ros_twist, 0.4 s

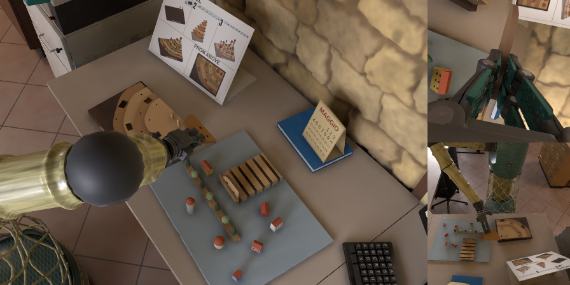R 788 -166 142, 74 36 -57, 60 4 80, 7. Base. Camera 427 -887 1217, 30 51 -81, 86 -52 0

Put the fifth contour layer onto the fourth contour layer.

twist: {linear: {x: -0.055, y: 0.141, z: 0.007}, angular: {x: 0.05, y: -0.69, z: 0.05}}
gripper: {position: 0.000}
cmd_vel: {linear: {x: 0.000, y: 0.000}, angular: {z: 0.000}}
